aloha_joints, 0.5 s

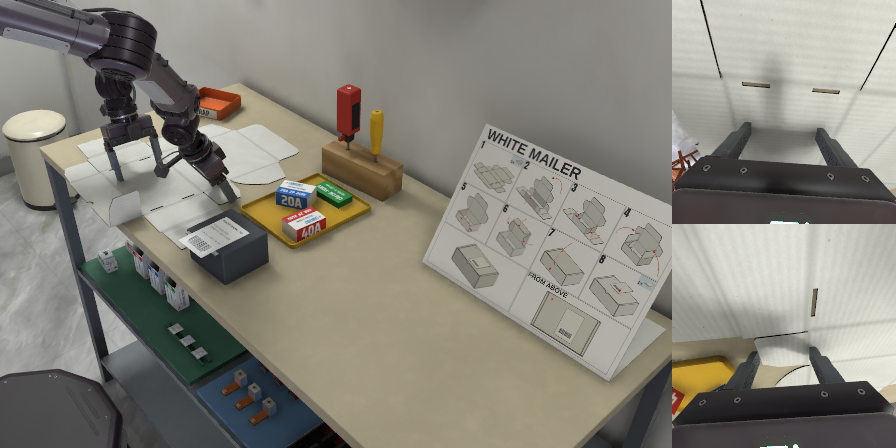R joints 67 24 -118 67 -28 -21 132, 573 -151 17, 41 4 -91, 1 100 4, 71. L joints 71 18 -124 71 -32 5 56, 463 44 17, 0 -31 -95, 100 -1 0, 92. Torso joints 936. Base. Camera -86 -1375 886, 52 63 -58, 78 -63 1
[1.242, 0.316, -2.161, 1.243, -0.561, 0.082, 0.980, 0.84, 1.175, 0.425, -2.059, 1.168, -0.497, -0.365, 2.307, 0.65, 0.936, 0.000, 0.000, 0.000]

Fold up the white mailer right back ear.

[1.220, 0.302, -2.168, 1.209, -0.547, 0.087, 0.971, 0.84, 1.241, 0.543, -2.042, 1.314, -0.437, -0.282, 2.328, 0.64, 0.934, 0.000, 0.000, 0.000]
